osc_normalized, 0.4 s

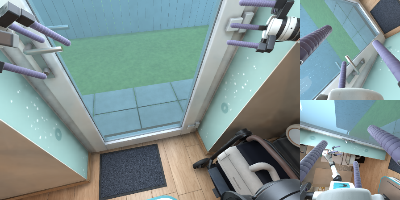R 580 -414 1168, 58 81 -7, 72 -55 -42, 116. L 535 174 1166, 38 -48 -79, -69 42 -59, 116. Camera 129 -18 1394, 62 -14 -77, -21 -98 0

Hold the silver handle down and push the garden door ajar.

[0.001, -0.002, -0.001, 0.000, 0.000, 0.000, -1.00, 0.121, 0.109, -0.005, 0.396, -0.119, -0.116, -1.00]
